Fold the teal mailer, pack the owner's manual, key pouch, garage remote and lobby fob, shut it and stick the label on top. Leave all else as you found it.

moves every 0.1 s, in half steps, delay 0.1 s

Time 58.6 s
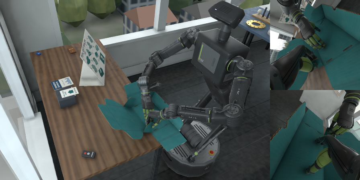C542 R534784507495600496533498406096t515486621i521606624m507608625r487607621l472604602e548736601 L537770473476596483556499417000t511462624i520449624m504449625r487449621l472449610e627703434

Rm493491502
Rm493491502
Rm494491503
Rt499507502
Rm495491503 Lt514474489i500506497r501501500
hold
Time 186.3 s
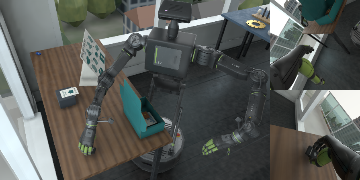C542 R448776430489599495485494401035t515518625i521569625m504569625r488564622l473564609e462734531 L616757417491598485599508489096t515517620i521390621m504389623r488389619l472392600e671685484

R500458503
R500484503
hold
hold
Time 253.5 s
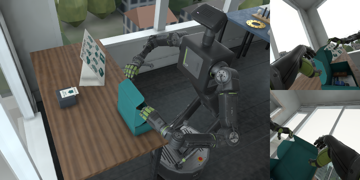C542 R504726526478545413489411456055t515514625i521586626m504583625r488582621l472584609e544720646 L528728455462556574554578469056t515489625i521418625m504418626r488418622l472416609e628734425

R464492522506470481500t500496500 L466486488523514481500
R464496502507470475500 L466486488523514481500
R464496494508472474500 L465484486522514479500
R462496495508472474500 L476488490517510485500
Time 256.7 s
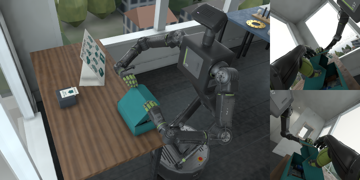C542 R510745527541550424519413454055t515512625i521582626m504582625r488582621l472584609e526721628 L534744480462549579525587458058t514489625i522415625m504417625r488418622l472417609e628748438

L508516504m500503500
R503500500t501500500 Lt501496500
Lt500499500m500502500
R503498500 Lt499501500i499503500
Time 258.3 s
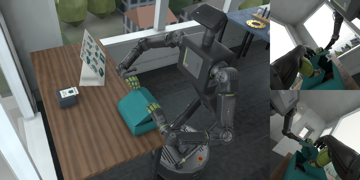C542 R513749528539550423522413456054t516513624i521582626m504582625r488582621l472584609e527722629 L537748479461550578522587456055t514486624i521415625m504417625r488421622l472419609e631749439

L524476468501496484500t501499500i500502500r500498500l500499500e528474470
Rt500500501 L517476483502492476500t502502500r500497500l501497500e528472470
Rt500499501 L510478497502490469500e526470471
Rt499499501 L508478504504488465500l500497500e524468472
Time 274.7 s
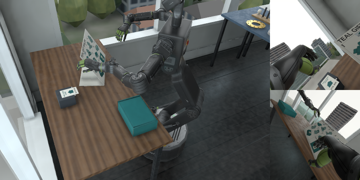C542 R482751691481591463458458420055t515512624i521582626m504582625r488582621l472584609e570703724 L422726547425566510565575490024t515473624i521433625m504434625r488433622l472431609e514692476

L500604493501474504500
L501596494502476503500
L500560497501486502500e488548524
L502518499
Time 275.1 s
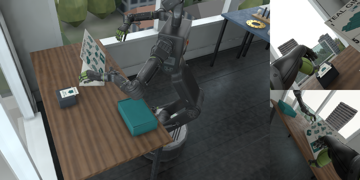C542 R482751691481591463458458420055t515512624i521582626m504582625r488582621l472584609e570703724 L421748545424565498565576502024t515473624i521433625m504434625r488433622l472431609e510710482

hold
hold
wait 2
L500498500
L500496500
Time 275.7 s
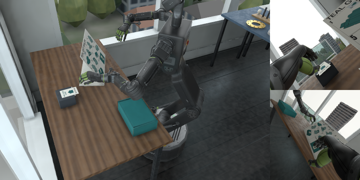C542 R482751691481591463458458420055t515512624i521582626m504582625r488582621l472584609e570703724 L421749545423564497564577503024t515473624i521433625m504434625r488433622l472431609e509711483

L500496500
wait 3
Lt500501501i500498501
Lt500509502i500489502m500494501r500497501l500499500
Lt500521502i500479502m500483502r499487502l500494501
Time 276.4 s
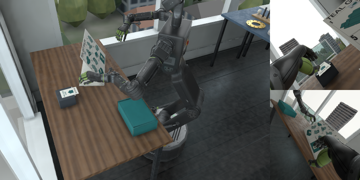C542 R482751691481591462458458420055t515512624i521582626m504582625r488582621l472584609e570703724 L421748545423564497564577502025t515473624i521433625m504434625r488433622l472431609e509711483

Lt500533499i500469499m500468501r500476502l500484500
Lt500528498i500472497r500475501l499477498
Lm500483500r500474498l500473493
Lt500509498m500488498r500482497l501481494
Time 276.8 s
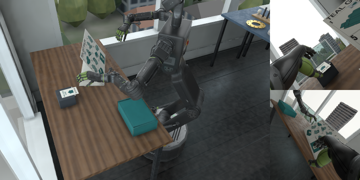C542 R482751691481591462458458420055t515512624i521582626m504582625r488582621l472584609e570703724 L421748545423564497564577502085t515503625i521402626m504406627r487411624l472416610e509711483

Lr500489498l501489495
hold
L500514497498496507500t500489501i500511501m500510499r500512500l500508504
L498542494497488520500t500489501r500512500l500510505
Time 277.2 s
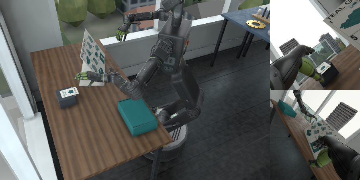C542 R482751691481591463458458420055t515512624i521582626m504582625r488582621l472584609e570703724 L421748545423564497564577502096t515512623i521395624m504394625r487393622l472398603e509711483

L497562492498484528500t500486500i500513500m500512500r500511500l500510504
L494564492498484531500t500489500i500511500m500512500r500511500l500511503
L490554493497488527500t500488500i500512500m500512500r500511500l500511501
L482540496497494520500t500486500i500512500m500512500r500511500l500514501
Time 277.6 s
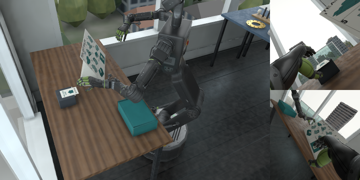C542 R482751691481591463458458420055t515512624i521582626m504582625r488582621l472584609e570703724 L419759543414550488549587507072t515496624i521410625m504408625r487408622l472410609e509725491

L476524495497498512500t500488500i500511500m500512500r500512500l500512500
L474510494499500506500t500490500i500512500m500512500r500512500l500512500
L474500494t500491500i500512500m500512500r500512500l500504500
L476498495t500491500i500505500m500505500r500506500l500505500
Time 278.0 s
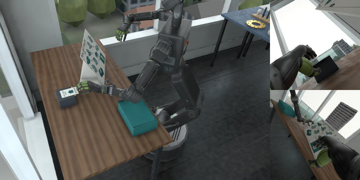C542 R482751691481591463458458420055t515512624i521582626m504582625r488582621l472584609e570703724 L414766542410540485540591506042t515482624i521425626m504424625r487423622l472426609e508732497

L482498496t500497500i500505500m500505500r500506500
Lt500497500m500503500
Lm500502500
Lt500493499i500505499m500502500
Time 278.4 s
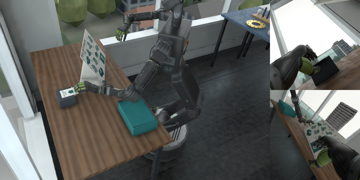C542 R482751691481591462458458420055t515512624i521582626m504582625r488582621l472584609e570703724 L410765541410541485540591507028t515475624i521433626m504432625r487432622l472431609e507732498

Lt500495500i500506500m500505500r500506500l500506500
Lt500496500
Lt500497500i500504500m500505500r500506500l500506500
Lt500496500i500506500m500505500r500506500l501506500
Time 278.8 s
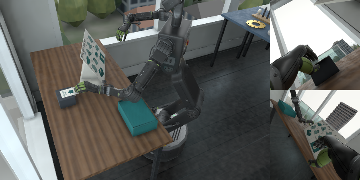C542 R482751691481591462458458420055t515512624i521582626m504582625r488582621l472584609e570703724 L410765541410541485540591507017t515470624i521439626m504436625r487437622l472436609e507732498

Lt500496500m500505500r500506500l500506500
Lt500496500i500505500m500505500r500506500l500506500
Lt500496500i500506500m500505500r500506499l500506500
Lt500496500i500505500m500505500r500505499
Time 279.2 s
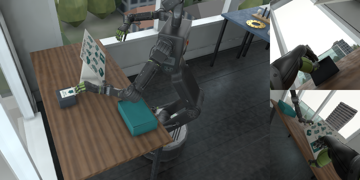C542 R482751691481591462458458420055t515512624i521582626m504582625r488582621l472584609e570703724 L410766541410541485540591507008t515466624i521444626m504442625r487443622l472442609e507732498

Lt500496500m500505500
Lt500495500m500504500
Lt500494500
Lt500496498i500505498m500501499r500504500l500504500
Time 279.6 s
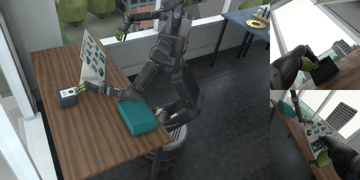C542 R482751691481591462458458420055t515512624i521582626m504582625r488582621l472584609e570703724 L410765541410541485540591507000t515463625i521447626m504448626r487449621l472447610e507732498

Lt501492497i499507498m501502499
Lt501491496i499508497m501503498
L503494500t501489497r500501500
L506486501e495490496
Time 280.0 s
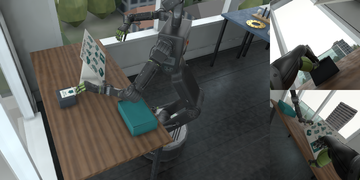C542 R482751691481591462458458420055t515512624i521582626m504582625r488582621l472584609e570703724 L410765541410541485540591507000t515462625i521449626m504449625r487452622l472451610e507732498

L510478503
L516470505t501491497r501502499
L522466506
L522460506t500493497
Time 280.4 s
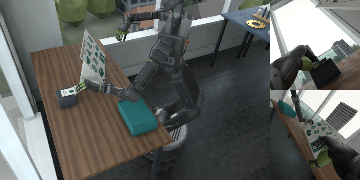C542 R481751691481591462458458420055t515512624i521582626m504582625r488582621l472584609e570703724 L411762542410541485540591507000t515460624i521449626m504448625r487452621l472451610e506730496

L523456508
L527448510
L533440511
L534438510
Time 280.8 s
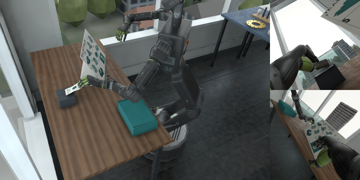C542 R482751691481591462458458420055t515512624i521582626m504582625r488582621l472584609e570703724 L417752544410541485540591507000t515460624i521450625m504448625r488453621l472451610e507726492

L528452507
L514476502
hold
L500498500
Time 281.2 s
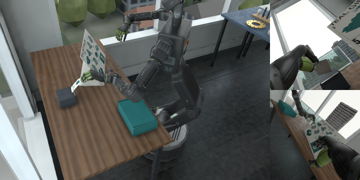C542 R482751691481591462458458420055t515512624i521582626m504582625r488582621l472584609e570703724 L422743546410541485540591506000t515460624i521450625m504448625r488453621l472451610e508722489

hold
L507478502
L516440505e493472488
L516432505
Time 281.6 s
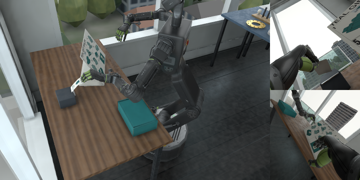C542 R482751691481591462458458420055t515512624i521582626m504582625r488582621l472584609e570703724 L422742546410541485540591506000t515460624i521450625m504448625r488453621l472451610e508722489

L510462503
hold
hold
hold
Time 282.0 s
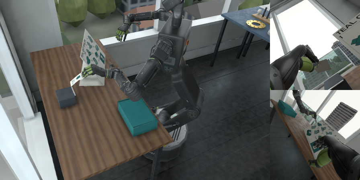C542 R482751691481591463458458420055t515512624i521582626m504582625r488582621l472584609e570703724 L424733547410541485540591506000t515460624i521450625m504448625r488453621l472451610e508718487

R499496496500500503500
R491488491498502507500 Lt502492498r500499500
R482478486493504515500
R470468480491508521500
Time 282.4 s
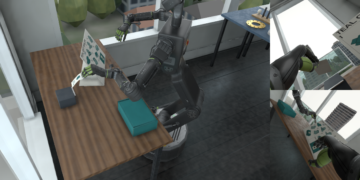C542 R481750690478590462458456420055t515512624i521582626m504582625r488582621l472584609e570703724 L424733547410541485540591506000t515460624i521450625m504448625r488453621l472451610e508718487

R461460477487512527500e499504498
R454450474485516531500e499504498
R448438473483520535500e500510497
R446430477482526536500e500514497
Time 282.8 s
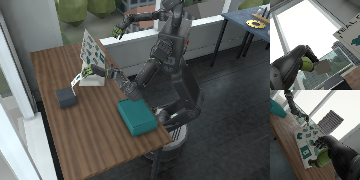C542 R471742685459581457461442428055t515512624i521582626m504582625r488582621l472584609e570704724 L424733547410541485540591506000t515460624i521450625m504448625r488452621l472451610e508717487

R445424486480530537500e505516496
R448424496480536534500e505518496
R454426504480540527500e506520495
R459434512481544519500e506520495
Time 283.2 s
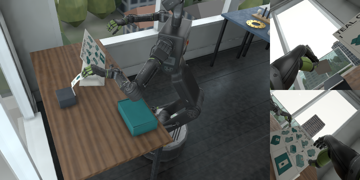C542 R458726682432561460464424446055t515512624i521582626m504582625r488582621l472584609e571707723 L424733547410541485540591506000t515460624i521450625m504448625r488452621l472451610e508718487

R467448519483546510500e506520495
R478468524486544501500e506520495
R489486523489542491500
R500504517490536480500e507524492
